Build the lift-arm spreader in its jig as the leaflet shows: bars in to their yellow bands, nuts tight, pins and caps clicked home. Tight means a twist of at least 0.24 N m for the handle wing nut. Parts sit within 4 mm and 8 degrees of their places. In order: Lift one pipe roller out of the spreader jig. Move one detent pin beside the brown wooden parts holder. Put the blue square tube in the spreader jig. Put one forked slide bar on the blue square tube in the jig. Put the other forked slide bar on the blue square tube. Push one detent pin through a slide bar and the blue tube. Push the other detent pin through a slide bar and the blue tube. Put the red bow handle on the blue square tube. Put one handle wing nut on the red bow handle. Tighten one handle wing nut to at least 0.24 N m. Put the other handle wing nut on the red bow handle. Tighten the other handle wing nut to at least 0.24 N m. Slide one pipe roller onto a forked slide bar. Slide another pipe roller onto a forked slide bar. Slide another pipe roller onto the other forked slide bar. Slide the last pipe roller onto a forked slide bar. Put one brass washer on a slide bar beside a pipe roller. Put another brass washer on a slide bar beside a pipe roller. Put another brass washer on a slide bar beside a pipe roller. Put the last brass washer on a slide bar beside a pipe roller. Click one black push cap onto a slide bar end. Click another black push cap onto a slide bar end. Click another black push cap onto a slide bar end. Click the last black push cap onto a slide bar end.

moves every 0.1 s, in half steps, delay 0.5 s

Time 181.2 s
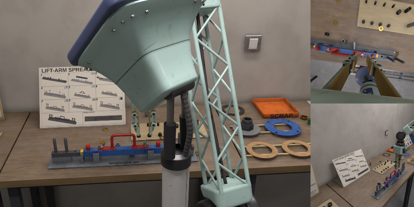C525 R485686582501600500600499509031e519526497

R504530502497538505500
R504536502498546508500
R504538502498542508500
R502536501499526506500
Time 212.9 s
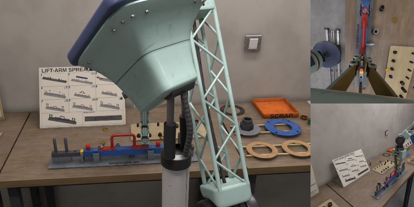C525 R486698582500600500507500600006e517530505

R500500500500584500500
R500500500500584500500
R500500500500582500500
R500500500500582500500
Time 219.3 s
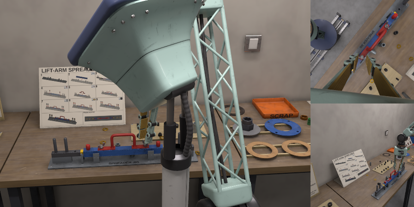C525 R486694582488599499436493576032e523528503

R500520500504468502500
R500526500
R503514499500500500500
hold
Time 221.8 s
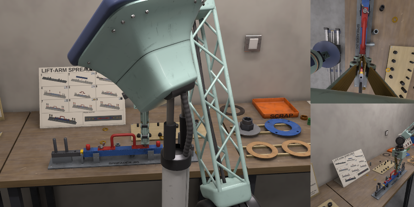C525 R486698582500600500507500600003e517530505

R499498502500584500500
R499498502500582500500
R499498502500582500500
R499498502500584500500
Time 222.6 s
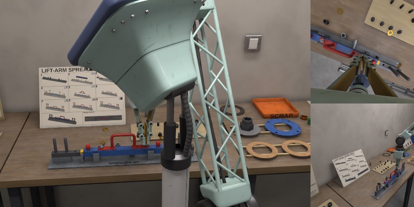C525 R486698582500600500596500527003e517530505

R501498503502584501500
R501498503502582501500
R502498501500582500500
R501498503500584500500
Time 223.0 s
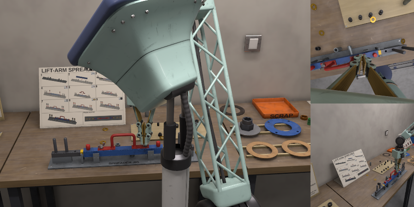C525 R486698582500600500594500466003e517530505

R502498501500584500500
R502498501500582500500
R502498501500582500500
R502498501500582500500
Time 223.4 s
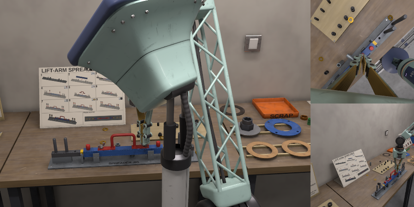C525 R486698582500600500558500418003e517530505

R502498501501584498500
R502498501501584498500
R502498501500582500500
R502498501500570500500
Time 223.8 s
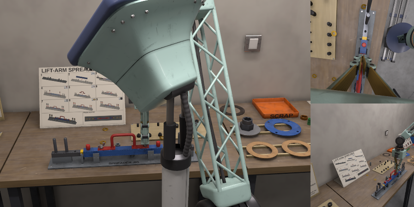C525 R486698582500600500500500400003e517530505

R500498500500540500500
hold
hold
R502484501500498500524
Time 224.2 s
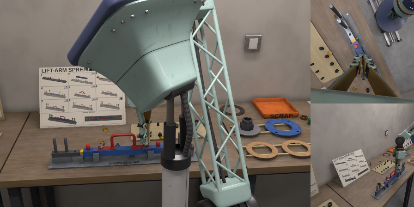C525 R486698582500600500442500418003e516530505

R502474501500494500500
R502474501503472504500
R500490500501448507500
R503502499500434509500
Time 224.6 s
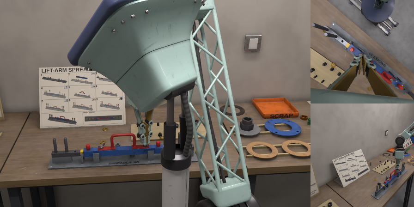C525 R486698582500600499419500442003e517530505

R503500499502432510500
R503500499505432509500
R502500501505432509500
R502500501505432509500
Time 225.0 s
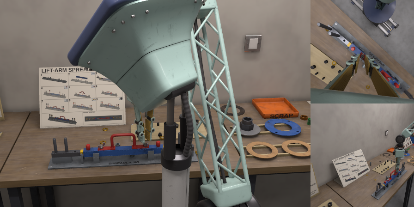C525 R486694582499600500424499435028e518528503

R500500500505428507500
R500500500509422504500
R500500500510418503500
R500500500508416502500
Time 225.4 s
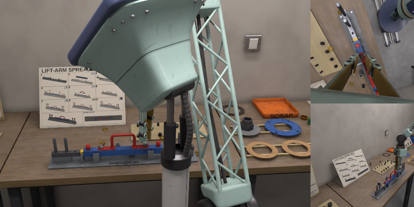C525 R486695582493600500464497407030e521528502

R500500500509416500500
R500502500511416501500
R500500500511416501500
R502500501511416501500
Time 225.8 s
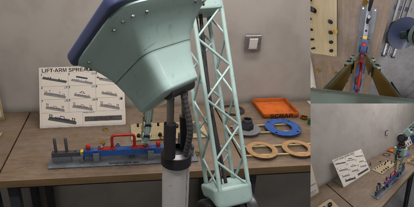C525 R486695582488599499517501401030e522528503

R500500500509416500500
R500498500511416501500
R499500502510416503500
R501500498510416503500
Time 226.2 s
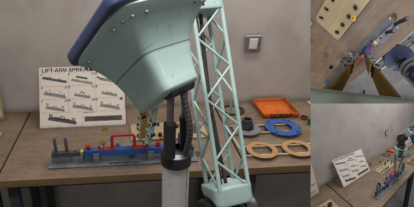C525 R486695582488599499571508430030e522528503

R500500500509416500500
R500500500511416501500
R500500500511418501500
R500500500511418501500
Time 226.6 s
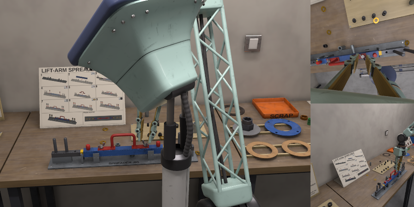C525 R486695582488599499598512485030e523528503

R498500499511416501500
R500500500509416500500
R500500500509416500500
R500500500511416501500
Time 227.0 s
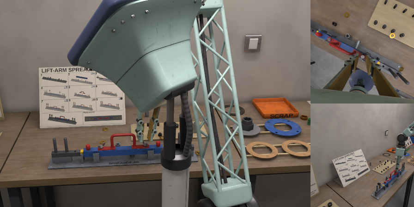C525 R486695582488599499588511546030e523528503

R500500500511416501500
R500500500511416501500
R500500500511416501500
R500500500510416503500
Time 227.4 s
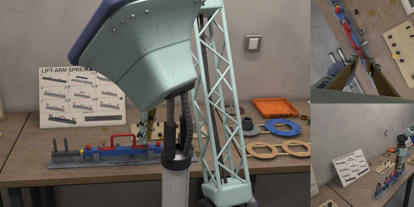C525 R486695582488599499545506589030e523528503

R500500500508418502500
R502502501509418500500
R500500500511416501500
R500498500511416501500
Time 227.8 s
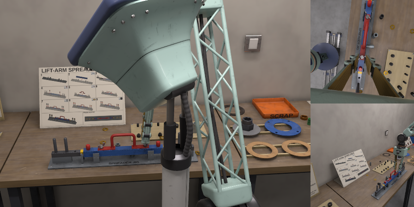C525 R486695582488599499484499599030e522528503

R500500500511416501500
R500500500511416501500
R500508500508434502500
R500522500504468502500
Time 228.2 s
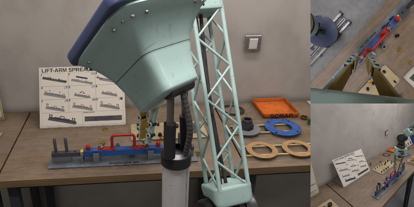C525 R486695582488599498430493571030e523528503

R500526500
hold
hold
hold
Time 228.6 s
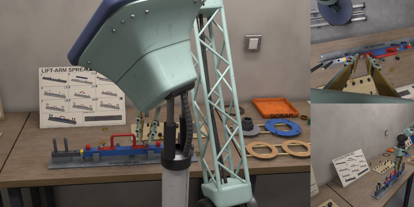C525 R486695582488599499402489516030e522528503

hold
R500500500500518491478
R497500501500536482500
R494500499500546478500
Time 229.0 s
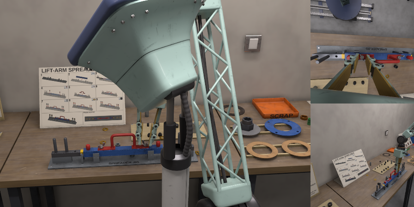C525 R486699582488599499401488501030e522529506

R496502498499558484500
R498500499499574493500
R500500500500582500500
R500500500500584500500
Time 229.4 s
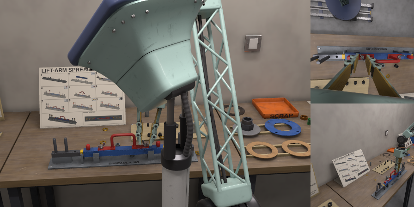C525 R487698582490599499401490506030e521529505

R500498500500584500500
R500500500500582500500
R500500500500582500500
R500500500500584500500
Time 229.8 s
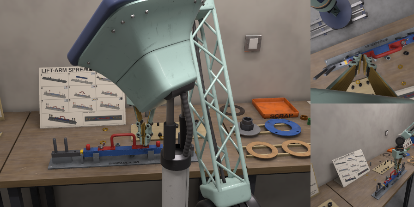C525 R486699582500600500412500547006e516530505

R500500500500584500500
R500500500500584500500
R500500500500582500500
R500500500500582500500
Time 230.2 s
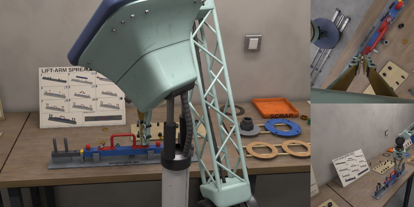C525 R486698582500600500455500589006e517530505

R500500500500582500500
R500500500500582500500
R500500500500584500500
R500500500500584500500
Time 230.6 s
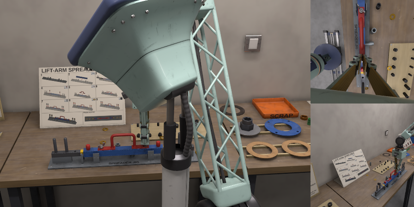C525 R486698582500600500515500599006e517530505

R500500500500582500500
R500500500500582500500
R500500500500584500500
R500500500502584501500
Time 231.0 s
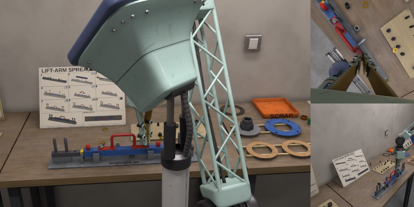C525 R486698582500600500569500573006e517530505

R500498500502582501500
R500498500500582500500
R499500502500584500500
R499500502500584500500
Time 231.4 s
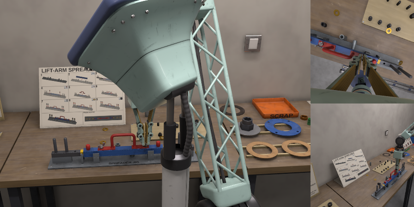C525 R486699582500600500598500520006e517530505

R500500500500584500500
R500500500499584502500
R500500500500586500500
R500500500500586500500
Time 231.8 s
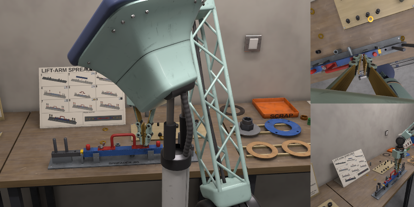C525 R486698582500600500591500460008e517530505

R500500500500586500500
R500502500502580501500
R497502501502562501500
R497500501500472500500
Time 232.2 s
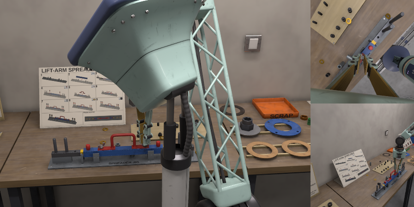C525 R486698582500600500552500415013e517530505

hold
hold
R494500499
hold
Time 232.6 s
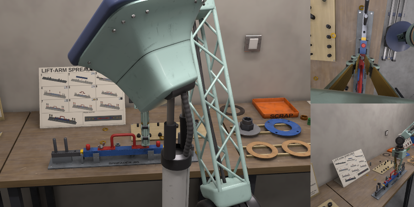C525 R486698582501600500497500400023e517530505

R500500500500500500500
hold
R498500499
hold
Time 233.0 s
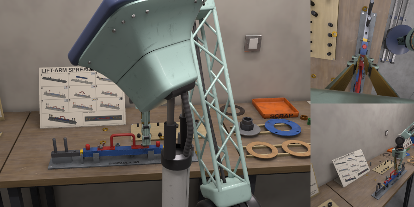C525 R487698582501600500510500401016e517530505

R500500500500500500500
hold
hold
hold
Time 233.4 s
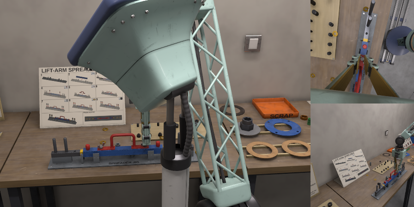C525 R487698582502600500512500401015e516530505

R500500500500504500507
hold
R500500500499502502500
R494500499498490504500
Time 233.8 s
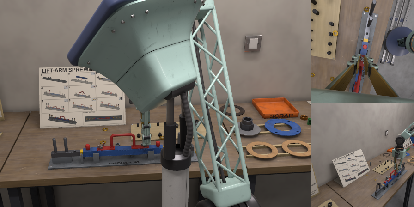C525 R487698582502600500513500401015e516530505

R490500497498468504500
R488500497501450503500
R488494497501444503500
R495472497499460502500
R498454499498478499500
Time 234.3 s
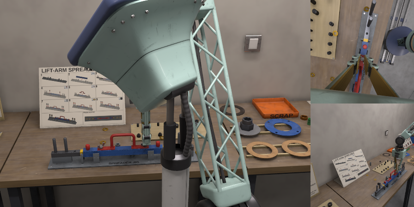C525 R487698582501600500514500401015e517530505

R502464501
hold
hold
R501500498500500500500
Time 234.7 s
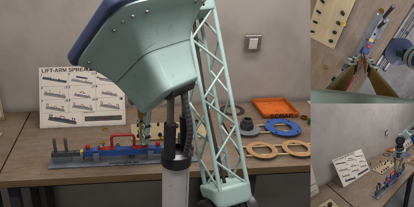C525 R485697582499600500546500411012e517530505

R500500500
hold
R500498500500500500525
R498476499500498500500
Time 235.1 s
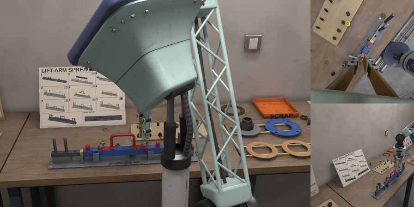C525 R485692582500600499551500414012e518528501

R495448502500494500500
R472436511500476500500
R445440522500454500500
R423460531498438499500
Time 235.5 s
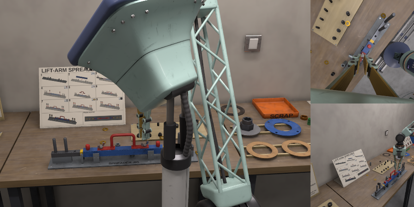C525 R485692582500600500551500414012e518528501

R414480534498430499500
R412500535500428500500
R414510531502430501500
R433536523501446503500
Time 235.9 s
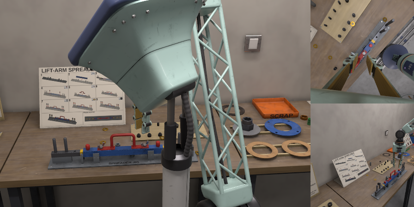C525 R481681583499600500561501421037e519526497

R459566516501466503500
R483584507501484503500
R495584502
R500578500
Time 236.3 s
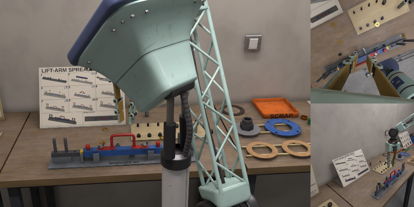C525 R464677590501600499592499460037e511529501

R500566500
R500540500
R500516500
hold
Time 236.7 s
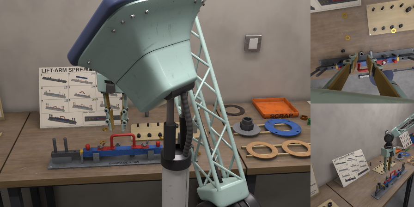C525 R456690593501600499598498481037e503536510

hold
R499524497
R499546497502500501500
R498554499
